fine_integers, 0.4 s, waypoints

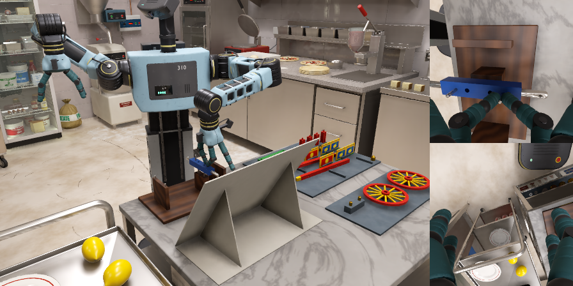R 263 -395 364, 0 0 -100, 0 100 0, 112, tips 19 -66 131, 19 66 131, -19 66 131, -19 -66 131. L 445 60 140, -18 8 -98, 93 33 -15, 112, tips 19 92 115, 19 -93 114, -19 -9 130, -19 7 130. Base. Camera 1523 -227 645, -90 25 -37, 28 96 -2
26343,-39528,36439,16,-31397,-50,11170,1857,-6585,13116,1857,6571,13121,-1857,6571,13121,-1857,-6569,13121,44543,6033,14019,-17083,-23948,593,11170,1857,9189,11547,1857,-9322,11426,-1857,-852,13009,-1857,736,12958,0,0,0

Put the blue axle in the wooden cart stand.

26343,-39522,36443,15,-31395,-50,11170,1858,-6583,13116,1857,6567,13122,-1857,6567,13122,-1857,-6567,13122,44523,6056,13554,-17000,-23782,916,11170,1857,9216,11565,1857,-9340,11406,-1857,532,12319,-1857,-528,12317,-1,12,1
